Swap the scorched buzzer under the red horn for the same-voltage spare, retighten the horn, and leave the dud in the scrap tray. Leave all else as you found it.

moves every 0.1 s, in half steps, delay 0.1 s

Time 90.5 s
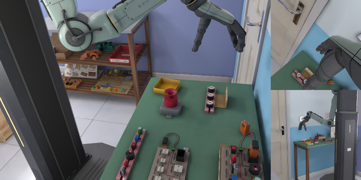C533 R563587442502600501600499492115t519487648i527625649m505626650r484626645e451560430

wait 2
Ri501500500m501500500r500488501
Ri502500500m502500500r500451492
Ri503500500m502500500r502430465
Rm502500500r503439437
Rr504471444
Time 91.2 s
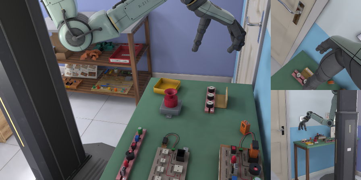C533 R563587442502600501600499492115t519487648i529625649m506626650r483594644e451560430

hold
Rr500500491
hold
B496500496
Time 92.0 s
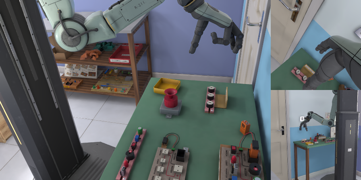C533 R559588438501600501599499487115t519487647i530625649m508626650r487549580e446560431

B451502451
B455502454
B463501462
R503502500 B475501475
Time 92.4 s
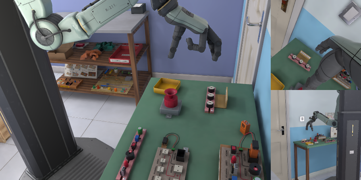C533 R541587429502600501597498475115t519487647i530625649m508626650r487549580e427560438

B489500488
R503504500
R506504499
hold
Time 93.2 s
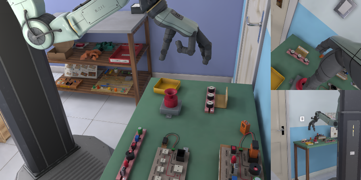C533 R533587426502600501595498468115t519487647i530625649m508626650r487549580e421560440

R500502500500502500500t500501501i500496501m500499500
R496500499500506497500t500505501i500493501m500495500
R493500500500512497500t500508501i500490501m500492500
R490502500500518497500t500510501i500490500m500490500
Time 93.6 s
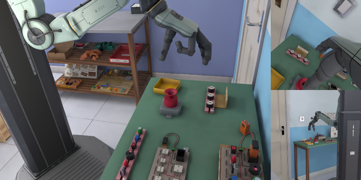C533 R533587426503600501594498466115t519488648i530621650m508624650r487549580e421560441

R488504499501524496500t500510501i500490500m500489500
R487504498500528493500i500492499m500489500
R484504498500530493500t500505499i500497500m500495500
R484506498500532493500t500503498i500498500m500495500
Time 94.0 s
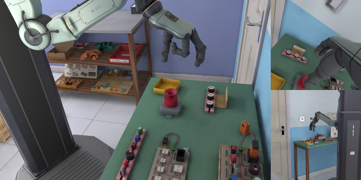C533 R530588426506600500587495451089t519501651i530608650m508611650r487549580e417560442

R484506498500532493500t500500499m500499500
R484506498502532494500t500506501i500493500m500493500r500500498
R484506498502532494500t500501500i501500500m500499500r500500499
R484506501502532494500i501500500
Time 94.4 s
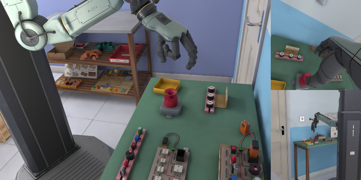C533 R527589425511599499574491433085t520503649i530606650m508607650r487549580e413561443

R483506500502534494500t500513499i500495500m500494499r500500499
R484506498503532492500t500499500i500501500m500501500r500500501
R484506498505532494500t500501500i500501500m501500500
R484506498505532494500t500495500i500504500m500504501
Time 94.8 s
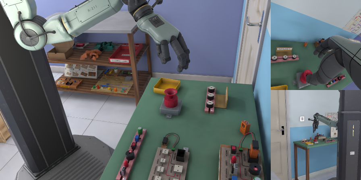C533 R524591425517598497551489415071t520512649i531601650m508602649r487549579e412561444

R484504498505532494500
R484506498505532494500m500501500
R484506498506532492500
R484506498506530492500
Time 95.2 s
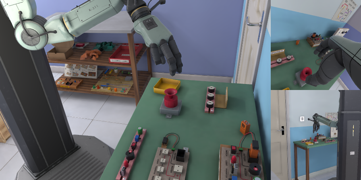C533 R520592424522597496528490404079t519507649i531605650m508606650r487549580e412561444

R484504498506530492500
R486504499508532493500
R484506498508532493500
R484506498508530493500
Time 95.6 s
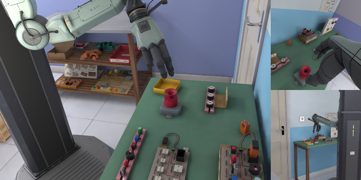C533 R517593424528596496504494400079t520507649i531605650m508606650r487549580e413561444

R484506498509530492500
R484504498509530492500
R486506499508530493500
R486506499509528494500
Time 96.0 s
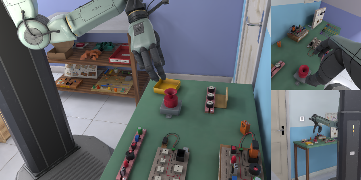C533 R514594424532594495483500402079t520507649i531605650m508606650r487549580e414561445

R488504499509524494500
R490502497506518495500
R493502500504512498500
R494502501503508500500
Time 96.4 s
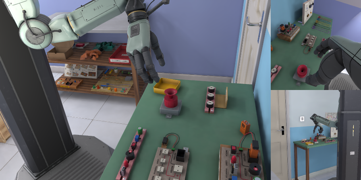C533 R511595423536593494462508408079t520507649i531605650m508606650r487549580e415561445

R498502499501504498500
hold
hold
R500498500
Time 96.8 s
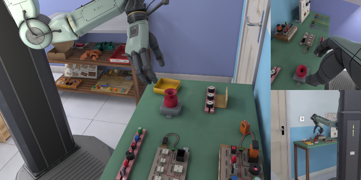C533 R510595423537593493459510409079t520507649i531605650m508606650r487549580e415561445

hold
hold
R507508500502502504500t500502500i500498500m500496500
R514520498503506510500t500506500i500494500m500495500
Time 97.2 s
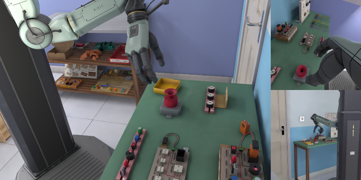C533 R510595423537593494459510409079t520507649i531605650m508606650r487549580e415561445

R528534496504512515500t500509500i500491500m500495500
R539546494504516521500t500504500i500496500m500495500
R539550494506518522500t500503500i500496500m500495500
R536548495507520520500t500502500m500498500
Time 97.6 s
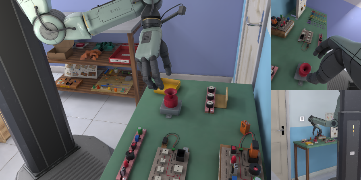C533 R517604422524597493449507414066t520514649i531598650m508599650r487549580e428558446

R527550498507522518500t500498500i500500499
R518552496504526515500t500501500i500499500m500498500
R510552497502528511500t500509499i500495500m500494499r500500499
R504550501502528507500t500500499i500500501m500499500
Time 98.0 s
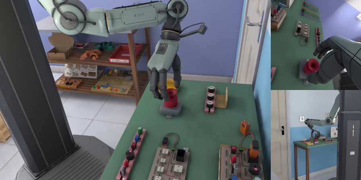C533 R521614422511599494436503424064t520514649i531597650m508598650r487549580e446552446

R500540500502524504500t500501500i500501500r499500500
R500526500500516503500i500502499m500502500r500500501
R500514500500518503500i500500499
R500504500500526500500
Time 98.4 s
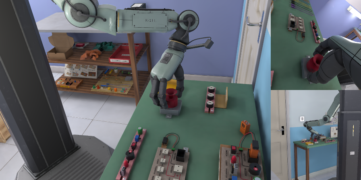C533 R522623421506600493423500436060t520517649i531596650m508596650r486549580e456546445

R500500500500542500500
R500500500500558500500
R503498500502556501500
R502498501503544500500
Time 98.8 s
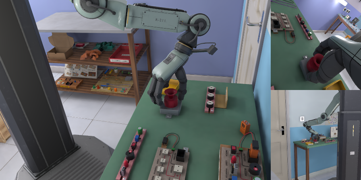C533 R521624422503600491407500463060t520517649i531596649m508596649r487549580e466539443

R500498500501526498500
hold
hold
hold
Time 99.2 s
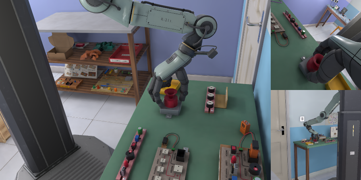C533 R521624422502600491401500484060t520517649i531596649m508596649r487549580e471535440

Rt500501500
Rt500504500i500496501m500496501
Rt500505500i500495501
Rt500505500m500495500
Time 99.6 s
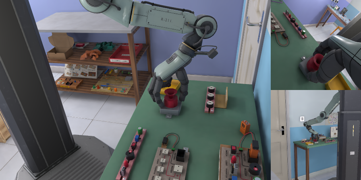C533 R522624422502600491401500484056t520519649i531594650m508594650r487549580e471535440

Rt500504500i500494500m500494500
Rt500504500i500494500m500494500
Rt500504500i500494500m500495500
Rt500504500i500494500m500494500
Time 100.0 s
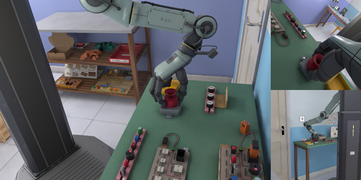C533 R522624422502600491401500484044t520524649i531587650m508587650r487549580e471535440

Rt499500500i500493500m500494500
Rt500503499i500497499m500498499r500500499
Rt501519496i499491498m500492497r500500497
Rt503535490i498484495m499486494r500500496
Rt504542485i497479493m499481492
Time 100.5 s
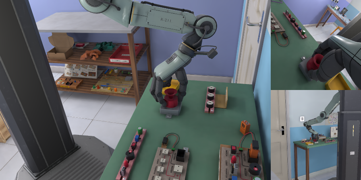C533 R521624422502600491401500484039t520526649i531583650m508584650r487549578e471535440

R500498500500494500500r500500496
R500498500500484500500t505541485i497478493m499480492
R498498499500464500500r500500497
R498498499500446500500r500500497
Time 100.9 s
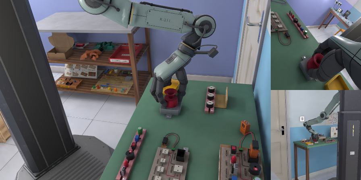C533 R522624422502600492403500475036t521528648i530583650m507583649r487549574e470536440

R498498499500434500500
R500498497498428499500t499541485i498477493m501482493r500501497
R500498497498426499500
R501498498498426499500t499541485r500501497
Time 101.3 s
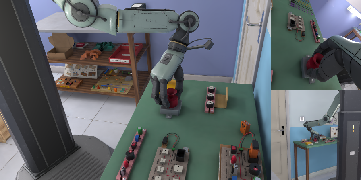C533 R521624422506600494427500431036t522527649i531583650m507582649r487549571e456546445

R501500498498426499500
R500500497498426499500
R500500497500426500500r499502499
R498500499500428500500
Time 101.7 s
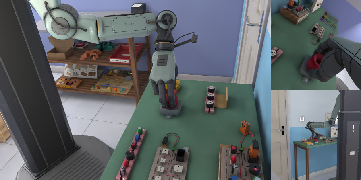C533 R522624421508600498469500405036t519528648i531583650m508583650r487550568e438555446

R500500497498428499500
R500500497498426499500
R498500499500430497500
R501500498501432498500
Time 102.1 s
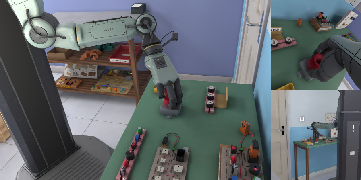C533 R521624421507600502531500405036t519528648i531583650m508583650r486552568e420560444

R501500498500436500500
R500498500500442497500
R500500500501446498500
R501500498501450498500
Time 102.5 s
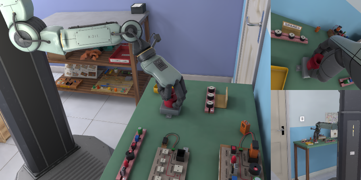C533 R521624421506600505571500429036t519528648i531583650m508583650r486552568e409561442

R501498498501452498500
R500498500500452500500
R500498500500454500500
R500498500501454498500
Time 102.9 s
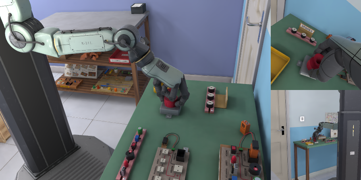C533 R522624421503600507592500460036t519528648i531583650m508583650r486552568e406561442

R500498500501452498500
R500498500500450500500
R500498500500450500500
R500498500500448500500
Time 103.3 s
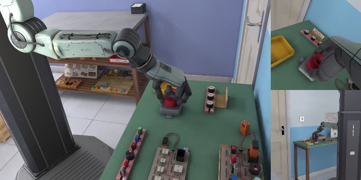C533 R522624421500600508600500496036t519528648i531583650m508583650r486552568e409561441

R500498500500444500500
R500498500500440500500
R500498500500434500500
R502498501500430500500
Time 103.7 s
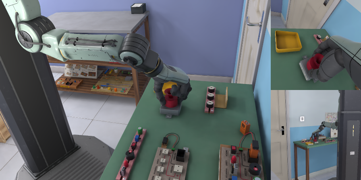C533 R522624421498600508594500533036t519528648i531583650m508583650r486552568e417560436

R502498501502428501500t505541485m499480492
R502498501502426501500
R502498501500426500500
R500498500500428500500
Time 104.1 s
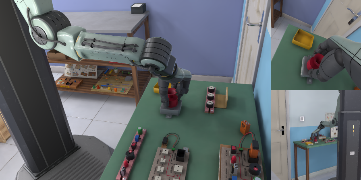C533 R522624421494600505557500582036t520528648i531583650m507583650r486552568e433556428

R500498500502428501500
R500498503500426503500
R499498502499426502500
R499498502500428500500
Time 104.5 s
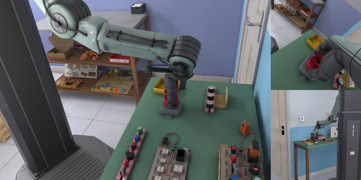C533 R522623421492600501512500599036t520527648i531583650m507583650r486552568e451547422

R499498502500428500500
R499498502500428500500
R499498502500430500500
R499498502499432502500
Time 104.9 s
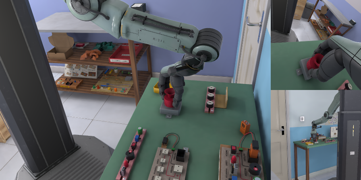C533 R522623421493600496452500588036t520528648i531583650m507583650r486552568e467535422

R500498500499444502500
R500498500500460500500
R500498500500478500500
R498498499500492500500
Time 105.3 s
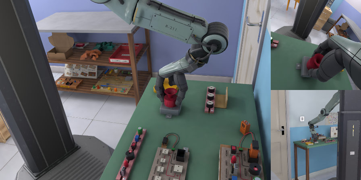C533 R522623422495600494423500564036t520528648i531583650m507583650r486552568e478525425

Rt503541485
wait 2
Rt501521495i498488498m500490497
Rt501500500i500500501m500499500
Rt500499500i500501500m500501500
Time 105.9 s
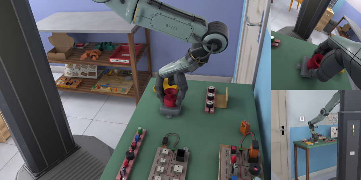C533 R522623421495600494422500562037t520527648i531583650m507583650r486552568e479525426

hold
Rt500500499i500501499m500501499
Rm500501500
Rt500496500i500505500m500505500r500500501
Rt500494500i500507500m500508500r500498505
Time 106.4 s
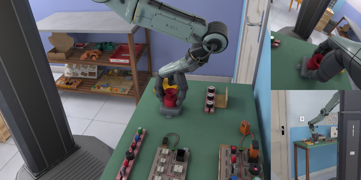C533 R522623421495600494422500563042t520524648i531585650m507586650r486552568e478525426

Rt500495501i500505500m501506500r501497508
Rt500499500m501502500r501497508
R502500501500506500500r500499506
R500500500500516500500m500499500r500500504
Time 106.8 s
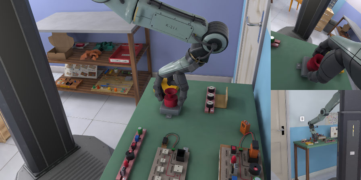C533 R522623421495600494422500563053t520519649i531591650m508592650r487549575e478525426

R500500500500530500500t500501500m500499500
R500500497500550500500r500500502
R500500497500564500500
R498500499500570500500
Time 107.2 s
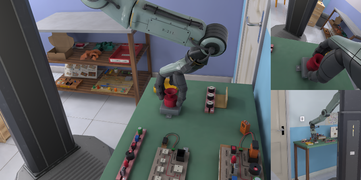C533 R522623422494600494434500575051t520521648i531591650m508591650r487549579e474530423

R500500500501572498500
R500500500501574498500
R498502499501574498500
R498502499501574498500
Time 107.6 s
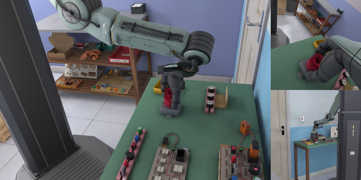C533 R522623421491600499489500599051t520521648i531591650m508591650r486549580e458542421

R498500499500574500500
R498500499500572500500
R498500499501572498500
R500502500500574497500
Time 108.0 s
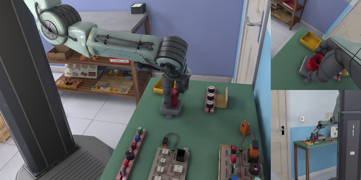C533 R522623421492600504544500590051t520521648i531591650m508591650r486549580e441552425

R498502499498574499500
R498500499500572500500
R500500500498570499500
R499502502498568499500
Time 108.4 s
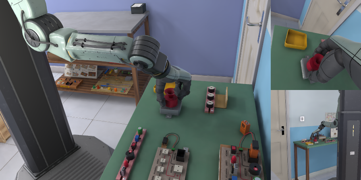C533 R522623421495600507581500558051t520521648i531591650m508591650r486549580e424559433

R497502500498562499500
R498500499498556499500
R500500500498554499500
R500500500498552499500
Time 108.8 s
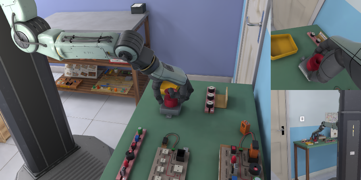C533 R521623421499600509600500507051t520521648i531591650m508591650r486549580e412561439

R499500502498550499500
R499502502500548500500
R500500500500546500500
R500500500499546502500
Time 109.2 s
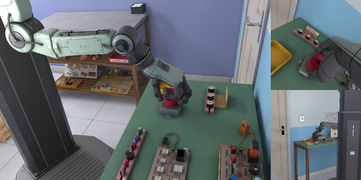C533 R521623421503600508595500468051t520521648i531591650m508591650r486549580e406561442

R499502502499546502500
R500500503500548500500
R500500503500552500500
R500500500500554500500
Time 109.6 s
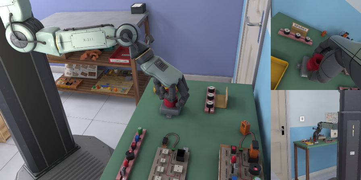C533 R521623421506600507578500437051t520521648i531591650m508591650r486549580e406561442

R500500500500556500500
R499500502500562500500
R502500501499566502500
R502500501500570503500
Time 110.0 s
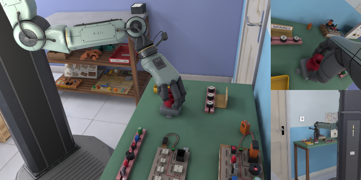C533 R521623421509600503543499410051t520521648i531591650m508591650r486549580e413561443

R500500503502574501500
R500500503502574501500
R502500501500574503500
R502500501500572503500
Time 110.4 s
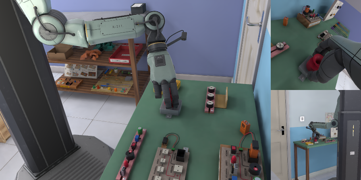C533 R521623421510600499490500401051t520521648i531591650m508591650r486549580e429558445

R502500501502572501500
R502500501503574502500
R502500501503574502500
R502500501502574501500
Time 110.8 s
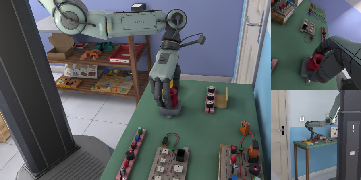C533 R522623421507600494439500421051t520521648i531591650m508591650r486549580e449550446

R500500500502572501500
R500498500503570502500
R500498500503560502500
R500498500503544500500
